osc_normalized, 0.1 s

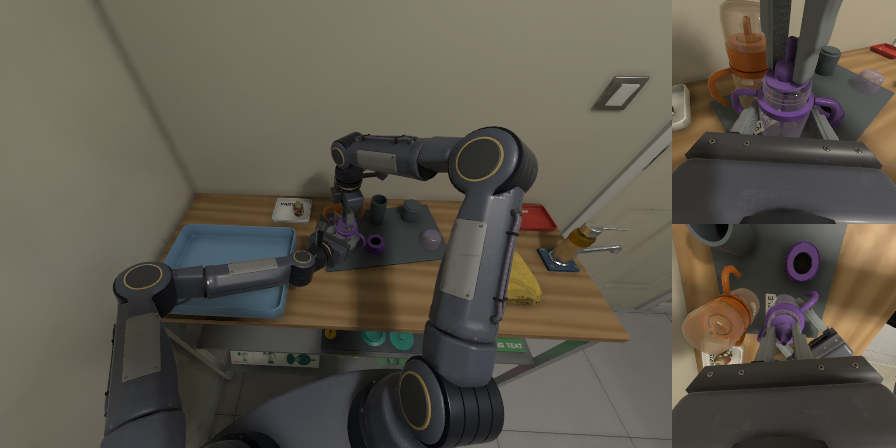R 543 -224 135, 0 0 -100, -100 3 0, 23. L 540 -222 65, 57 -75 -33, -80 -61 0, 67. Base. Camera 49 -26 707, 63 -21 -75, -31 -95 0

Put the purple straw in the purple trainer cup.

[-0.003, 0.000, -0.005, 0.000, 0.000, 0.000, 0.62, 0.000, 0.000, 0.000, 0.000, 0.000, 0.000, -0.11, 0.000, 0.000, 0.000]
